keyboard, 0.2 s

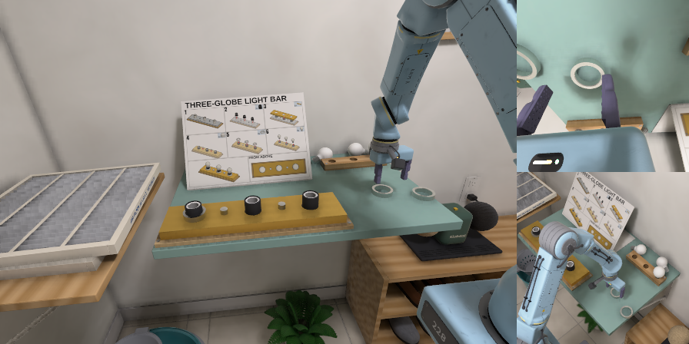R 321 368 678, 0 100 -1, -98 0 -18, 72. Camera 432, -3 43 90, 100 6 0

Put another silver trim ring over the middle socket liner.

> a1 f4 w4
